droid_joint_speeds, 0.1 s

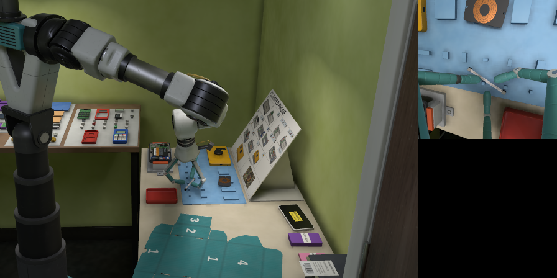R joints 39 74 -72 110 -123 51 28, 409 -322 795, 26 8 -96, -93 -25 -27, 29, tips 0 -21 167, 18 10 168, -18 10 167. Torso joints 460. Base. Camera -912 -1261 1677, 77 50 -39, 56 -82 4

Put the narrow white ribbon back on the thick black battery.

[-0.03, -0.04, -0.01, -0.05, -0.03, -0.03, 0.00, 0.88, 0.000, 0.025, 0.000, -0.025, -0.017, 0.000, 0.019, -0.007, 0.000, 0.000, 0.000, 0.000, 0.00]
